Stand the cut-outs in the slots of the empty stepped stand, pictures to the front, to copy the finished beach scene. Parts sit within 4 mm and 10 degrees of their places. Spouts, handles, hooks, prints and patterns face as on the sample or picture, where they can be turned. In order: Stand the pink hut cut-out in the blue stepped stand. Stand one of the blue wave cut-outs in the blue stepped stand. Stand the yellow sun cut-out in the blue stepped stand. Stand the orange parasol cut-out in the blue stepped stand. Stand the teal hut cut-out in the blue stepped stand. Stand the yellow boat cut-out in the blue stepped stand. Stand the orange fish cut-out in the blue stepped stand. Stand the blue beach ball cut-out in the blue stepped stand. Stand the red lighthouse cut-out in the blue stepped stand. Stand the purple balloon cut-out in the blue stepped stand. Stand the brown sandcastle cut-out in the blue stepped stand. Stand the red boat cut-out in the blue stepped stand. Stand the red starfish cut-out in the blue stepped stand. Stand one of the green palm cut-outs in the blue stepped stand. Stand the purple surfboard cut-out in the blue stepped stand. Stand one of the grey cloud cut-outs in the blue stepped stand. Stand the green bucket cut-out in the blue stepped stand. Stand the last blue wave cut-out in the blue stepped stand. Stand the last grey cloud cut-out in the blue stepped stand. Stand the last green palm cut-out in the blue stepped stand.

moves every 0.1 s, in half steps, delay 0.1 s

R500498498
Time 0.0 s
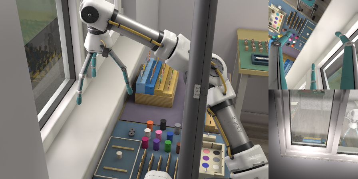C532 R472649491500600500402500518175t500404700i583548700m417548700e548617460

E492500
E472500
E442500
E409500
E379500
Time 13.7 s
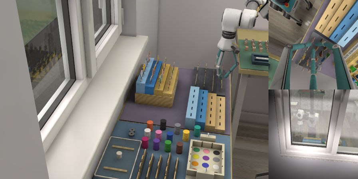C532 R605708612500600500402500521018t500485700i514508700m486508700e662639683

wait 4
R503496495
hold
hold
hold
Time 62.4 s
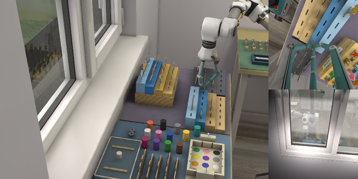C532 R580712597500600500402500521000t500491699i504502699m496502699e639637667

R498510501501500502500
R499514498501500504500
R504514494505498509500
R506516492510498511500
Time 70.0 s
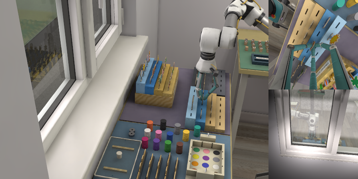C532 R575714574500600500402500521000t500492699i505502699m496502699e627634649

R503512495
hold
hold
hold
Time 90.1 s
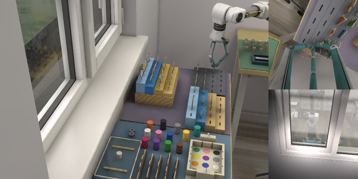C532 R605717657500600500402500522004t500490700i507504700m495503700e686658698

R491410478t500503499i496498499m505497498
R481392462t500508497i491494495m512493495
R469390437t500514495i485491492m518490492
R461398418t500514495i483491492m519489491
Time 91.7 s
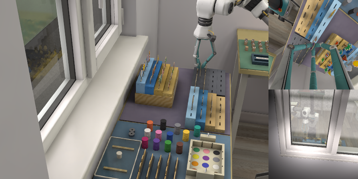C532 R572687595501600500402500522000t500491699i505503699m497502700e639627659

R469556439
R484574465
R496576487e482532508
R500566494e488524508
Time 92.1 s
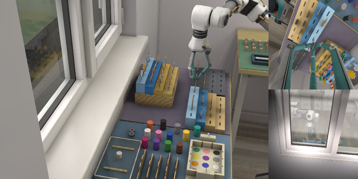C532 R567696585500600500402500522000t500491699i505503699m497502700e631630650

R501542497e495518510
R501522497
R502508499
hold
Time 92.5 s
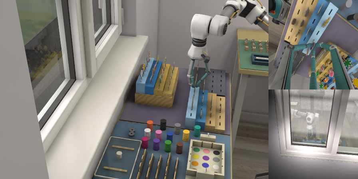C532 R567704584500600500402500522000t500491699i505503699m497502700e630632652

hold
R501498497
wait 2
R499500498
R498504501
R498510501
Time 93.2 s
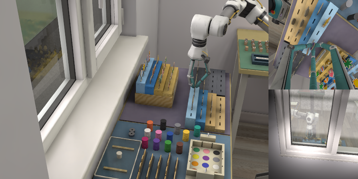C532 R567704585500600500402500522000t500491699i505503699m497502700e630633652

R500514500
R503516497501500504500
R504516494504500505500
R505510496504498505500
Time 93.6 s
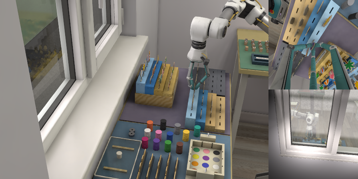C532 R566707585499600500402499522000t500491699i505503699m497502700e629634652

hold
hold
R501498497
hold
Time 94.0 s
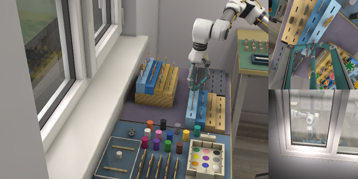C532 R567708585497600501402497521000t500491699i505503699m497502700e629634653

Rt500496499i503502499m496502499
Rt500497499
Rt500497499i504503500
Rt500495500i506503501m495503500
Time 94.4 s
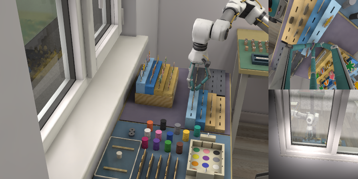C532 R567708585497600501402497521006t500488698i507504698m494504699e629634653

Rt500493501i506503501m495503500
Ri506503501m495503501
Rt500497501i505503501m494503501
Rm494503501
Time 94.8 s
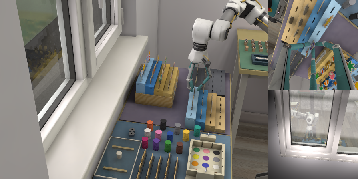C532 R567708585497600501402497521020t500481699i514508699m488507699e629634653

Rm496502500
hold
hold
R497474499
R496452501
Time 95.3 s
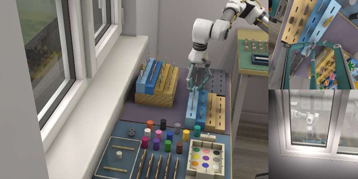C532 R567708585497600501402497521026t500481699i517509700m483510699e629634653

R504436513
R518440530e528482520
R537454562499502498500e547486548
R554468588
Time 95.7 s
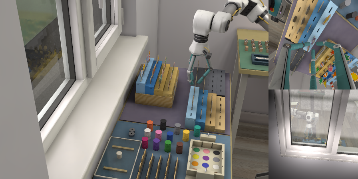C532 R568699588497600501402497521026t500481699i517509700m483510699e632631653

R565492607
R568520612499500496500
R562554600e565544588
R551584580e552552576
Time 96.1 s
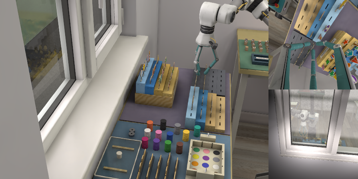C532 R578699606498600500402498521026t500481699i517509700m483510699e644632667

R534602552e531554555
R520604529499500498500e509554539
R508588512e499544523
R505568503
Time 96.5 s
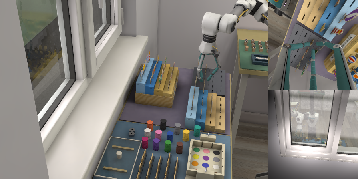C532 R584716616499600500402500521026t500481699i517509700m483510699e651641678

R501538497
hold
hold
hold
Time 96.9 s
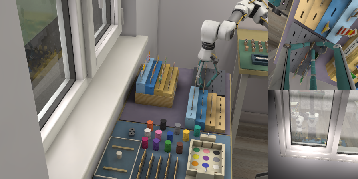C532 R584723616500600500402500521026t500481699i517509700m483510699e650644680

R503502497t500502500i497498500m502499500
R505506496t500504500i495497500m504498500
Rt500504500i495497500m504498500
Rt500504500i495497500m504498500
R504498499t500504500i495497500m504498500
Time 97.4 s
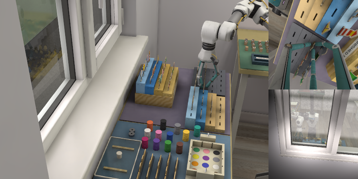C532 R584724616500600500402500521018t500484699i512507700m486508699e650645680

Rt500504500i495497500m504498500
R504492499t500504500i495497499m504497500
R501484497t500504500i495497499m504497500
R501462497t500499500i499500500m504498500
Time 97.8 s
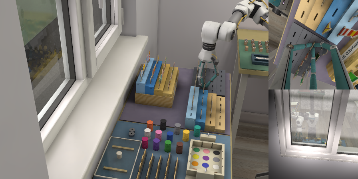C532 R585724616500600500402500521006t500489699i506504700m491505699e651645680

R500440494t500499500m504498500
R503420478m505497500
R508412453t500506498i493496497m505497497e489454468
R512420420t500511496i487492494m511494494
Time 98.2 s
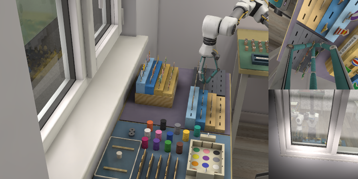C532 R585715615499600499402500521004t500488700i506504700m495503700e651642679

R515432392t500514494i482489491m516491491
R520454374t500513495
R519472365i483490492e448460424
R520488363t500512496m515491493e449464422
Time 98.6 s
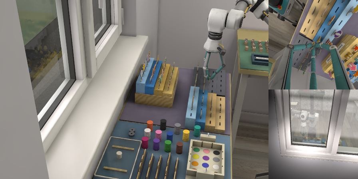C532 R587703599499600500402500521000t500492698i504503699m496503699e646633670

R522502362e445472417
R521522365499500498500e442482414
R521538371
R518556387
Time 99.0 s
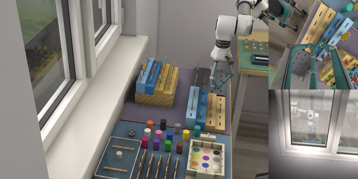C532 R590703576500600500402500521000t500492698i504503699m496503699e637626654

R514566409
R510568440
R508558466
R504540486
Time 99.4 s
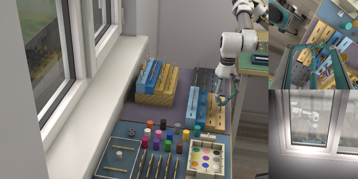C532 R593714559501600501402501521000t500492698i504503699m496503699e628627642

R503522495
R501508497
hold
hold
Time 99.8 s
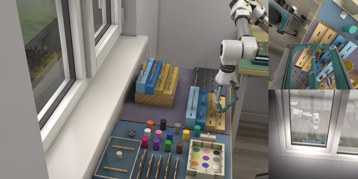C532 R593720558500600500402500521000t500492698i504503699m496503699e626630641

hold
R497502499
R497506499
R497512499501500502500
R499514498503500503500e497502497
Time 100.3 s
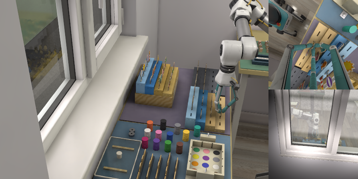C532 R593720558500600500402500521000t500492698i504503699m496503699e626630642

R503516495506500506500e499494490
R504516492507500508500e498490482
R504512494507500508500
R503506497
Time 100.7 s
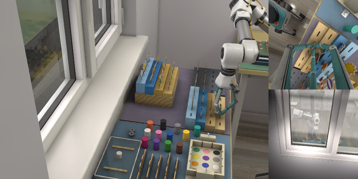C532 R593723558498600502402497521000t500492698i504503699m496503699e625629640

hold
R501498497500500500500
hold
Rt500496499i504502499m496502499
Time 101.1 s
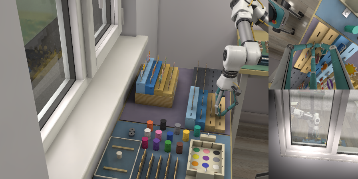C532 R593724557495600504402495521000t500492698i504503699m496503699e625628638

Rt500497499m496502500
Rt500497499i504502500m495503500
Rt500495500i506503501m494503501
Rt500493501i506503501m494503501
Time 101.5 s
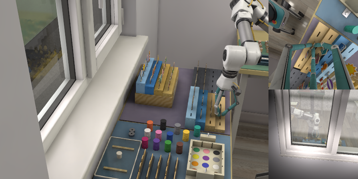C532 R593724557496600504402495521009t500488697i508505698m491505698e625628638

Rt500494502i506503501m494503501
Ri506503501m495503501
hold
hold
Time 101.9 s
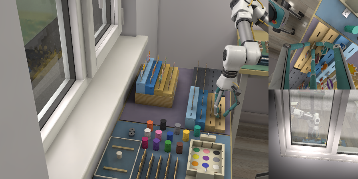C532 R593724557496600504402495521025t500481699i516509700m484509700e625628638

hold
R499478498
R496456501
R495432516
R495424537
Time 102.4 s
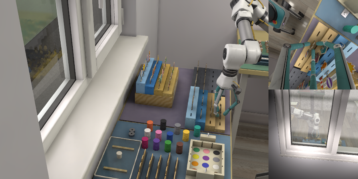C532 R592721558496600504402495521026t500480699i517510700m483509700e626627639

R493428570
R492438597499500498500e550500581
R490454617499500496500e556510593
R491468627e561516596
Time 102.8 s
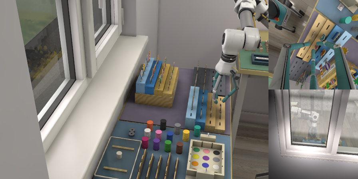C532 R591709568495600503402495521026t500480699i517510700m483510700e633625648

R492480629499500498500
R492488629499500498500
R492496629499500498500
R490502630499500496500
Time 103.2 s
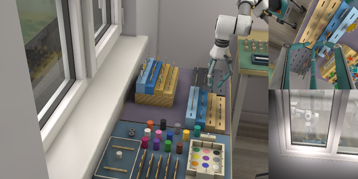C532 R589705590497600502402497521026t500480699i517510700m483510700e644629664

R490510630e555546572
R491516627e552544563
R492524616499502498500e550542555
R493532601
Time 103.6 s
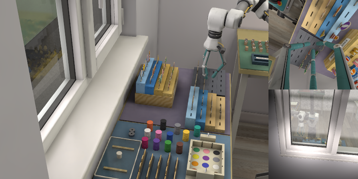C532 R588707613499600500402499521026t500480699i517510700m483510700e653636677

R495546569
R498558539
R500560513
R501552502
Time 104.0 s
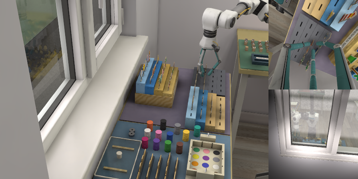C532 R587714627500600499402500522026t500480699i517510700m483510700e659643684

R501532497
R501514497500500500500
hold
hold
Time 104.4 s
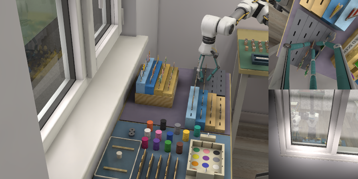C532 R587721628500600500402500522026t500480699i517510700m483510700e658647685

hold
R505502496t500502501i497499500m503498500
R507504496t500504501i495498500m505497500
R507504496t500505500i495497500m505497500
Rt500506500i495497500m505497500
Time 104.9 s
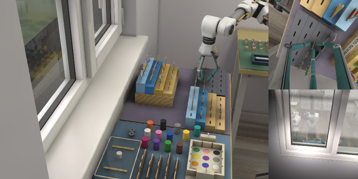C532 R587722628500600500402500522021t500483700i515509700m486508700e658647686

Rt500506500i495497500m505497500
Rt500506500i495497500m505497500
R501494497t500506500i495497500m505497500
R501486497t500501500i495497500m505497500
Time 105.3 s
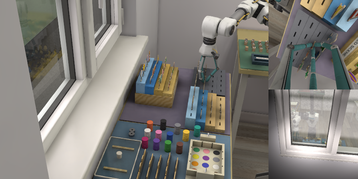C532 R587722627500600500402500522006t500490700i508505700m492504700e659647686

R501464496t500503499i498498499m502498499e502482493
R499442492t500509496i493495496m507495496
R495418472t500514494i487492493m513492493
R490404449t500516494i484489492m517489492
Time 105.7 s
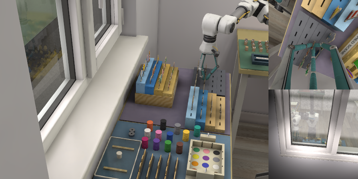C532 R587718627500600500402500522002t500491700i505504700m495504700e659644685

R485408421
R480420401e450446438
R477440385m515488492
R473456378
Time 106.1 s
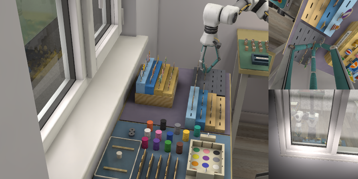C532 R585703616500600500402500522000t500493699i504504699m496504699e653636677

R473472372
R473484372e430476416
R472492370e433480412
R472498370e437484409
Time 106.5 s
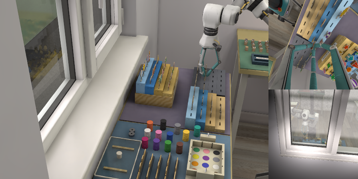C532 R580697595500600500402500522000t500493699i504504699m496503699e642629663

R473510372e437496411
R475526378i486488493m515487492e439502411
R478546396
R484560419
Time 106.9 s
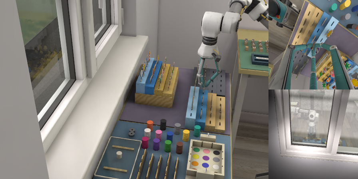C532 R575699573500600500402500522000t500493699i504504699m496503699e631626646

R491564448
R495556472
R500536487
R501520496
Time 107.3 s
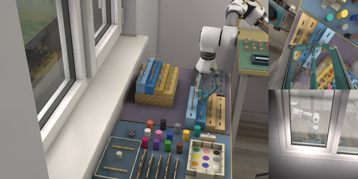C532 R573709562500600500402500522000t500493699i504503699m496503699e624630638

hold
hold
hold
Ri487488493m514487492
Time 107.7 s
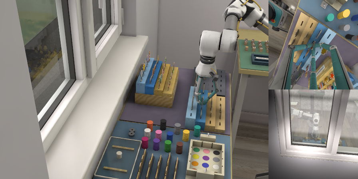C532 R572712562500600500402500522000t500493699i504503699m496503699e623631638

hold
hold
R504502499
R504506499
R504510499
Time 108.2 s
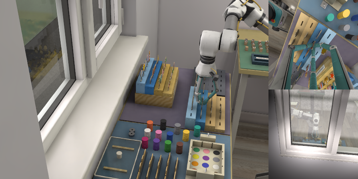C532 R572712562500600500402500522000t500492699i504503699m496503699e623631639

R502514499502498499500
R499516498503498497500e491508490
R497518497502498493500
hold
